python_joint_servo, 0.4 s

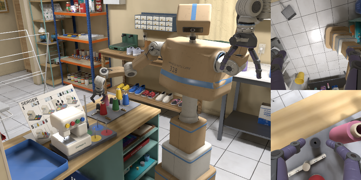R joints 10 47 16 60 -59 -76 -132, 263 -706 85, -15 -46 -88, -95 30 0, 44, tips 0 -30 146, 0 30 146. L joints 168 13 145 70 56 94 -71, 328 460 614, 0 0 -100, 0 -100 0, 126, tips 0 75 146, 0 -74 147. Torso joints 607. Base. Camera 1229 897 906, -60 -71 -37, -76 65 -2
right.servo_j([0.181, 0.827, 0.274, 1.055, -1.036, -1.320, -2.298])
right.gripper.move(0.044)
right.move_thumb(0.000, -0.030, 0.146)
right.move_index(0.000, 0.030, 0.146)
left.servo_j([2.932, 0.233, 2.526, 1.222, 0.982, 1.644, -1.240])
left.gripper.move(0.126)
left.move_thumb(0.000, 0.075, 0.146)
left.move_index(0.000, -0.074, 0.147)
torso.move(0.607)
base.move(0.000, 0.000, 0.000)

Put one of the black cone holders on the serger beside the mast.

right.servo_j([0.187, 0.835, 0.168, 0.998, -0.917, -1.243, -2.336])
right.move_thumb(0.000, -0.031, 0.146)
